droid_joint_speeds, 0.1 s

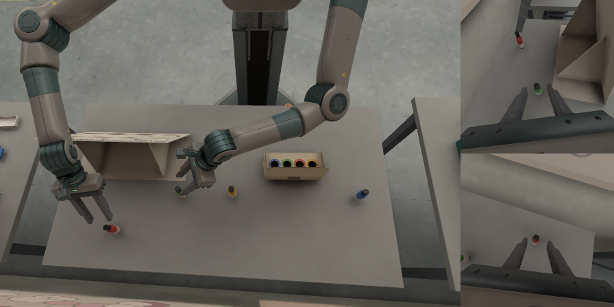R joints 74 58 -93 74 -99 43 10, 759 -498 974, 48 9 -87, 18 -98 -1, 52. L joints 54 -2 -65 75 -129 66 -7, 638 -245 971, 19 -55 -81, -95 -32 0, 52. Torso joints 866. Base. Camera 879 -19 1858, -37 -8 -93, -5 100 -6

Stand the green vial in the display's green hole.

[-0.13, -0.25, 0.01, -0.34, 0.05, -0.13, -0.10, 0.60, -0.06, -0.13, -0.05, -0.36, -0.02, -0.22, -0.18, 0.59, -0.002, 0.000, 0.000, 0.00]
